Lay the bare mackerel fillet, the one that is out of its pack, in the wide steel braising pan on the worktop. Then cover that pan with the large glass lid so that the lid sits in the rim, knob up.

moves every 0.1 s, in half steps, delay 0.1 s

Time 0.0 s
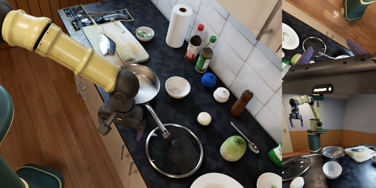C552 R502678346499600500405499531110e431589361

hold
R497504516
R495510540504498501500
R491518570506494499500
R490524590506494499500
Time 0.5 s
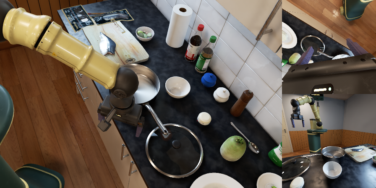C552 R501680352499600502405499530110e431589362

R488528599506494501500
R487528601508492501500
R487528601508492499500
R487528603508494499500
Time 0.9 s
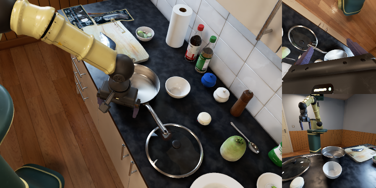C552 R498686374499600507403497524110e431588369

R485528605508494499500
R487528605508492499500
R487528605508492499500
R487528603508492499500
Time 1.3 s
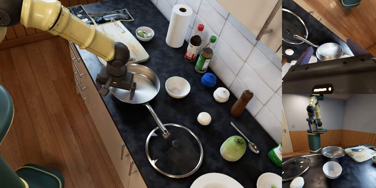C552 R495692397499599513402496519110e432590376

R487528603509494498500
R487528603509494498500
R487528603508492499500
R487528603508492499500
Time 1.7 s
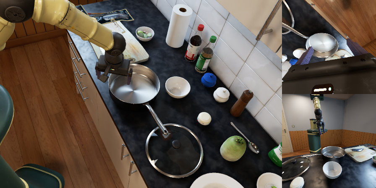C552 R492699419499598518401496514110e434593384

R487528603508494499500
R487526603509494498500
R487526603509494498500
R487528601509494498500
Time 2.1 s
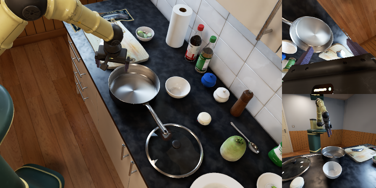C552 R489705442498597524400496508110e438598394

R487528603509492498500
R487526603509492498500
R487526603509494498500
R487528603509494498500
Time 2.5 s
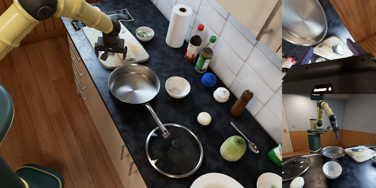C552 R486711465498595530400497503110e441605405

R487528601509494498500
R485528601509492498500
R485528601509492498500
R487530603509494498500
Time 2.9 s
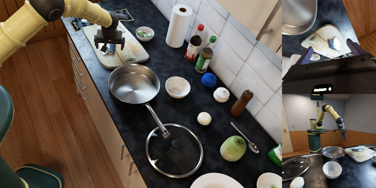C552 R483717487498594535400499497110e442616417

R487532601509494498500
R485536601509494498500
R487540593509494498500
R488546587509496496500
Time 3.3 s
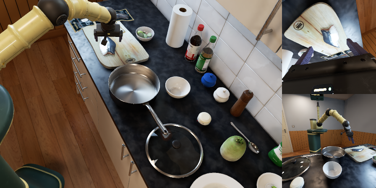C552 R480725509497591540400500493110e442630430

R494550568507496497500
R496552544
R498542520502500498500
R499528506
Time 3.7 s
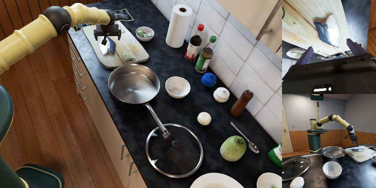C552 R479736522497590543401502490110e440646439

R500516500
R502508500
hold
hold
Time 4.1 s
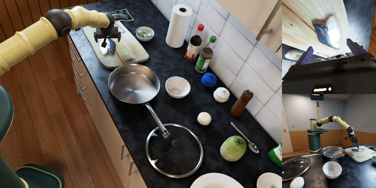C552 R479739523498590544400502490110e440650440

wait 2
R499518508
R495534515
R494542519
R497538518
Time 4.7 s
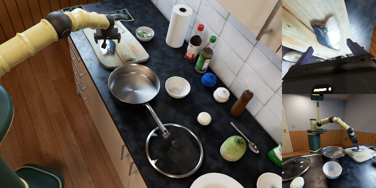C552 R478743524498590544400502490110e440654441

R497532514
R500524512
R500518510
R499512506
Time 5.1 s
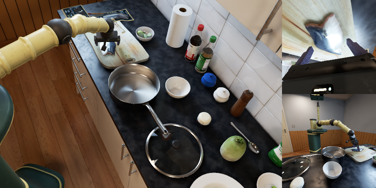C552 R478750528498590544400502491110e438664444

hold
R500504502
hold
hold
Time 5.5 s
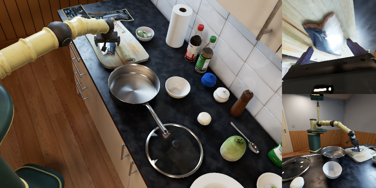C552 R478752528498590544400502490110e438667444

R500504502500502498460
R500504502500502498460
R502502500500500498460
R504502501500500500490
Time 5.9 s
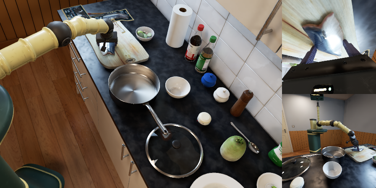C552 R477752528498590544400502491077e437667445

R506502501500500498490
R502502500500500498490
R500502500500500498490
hold
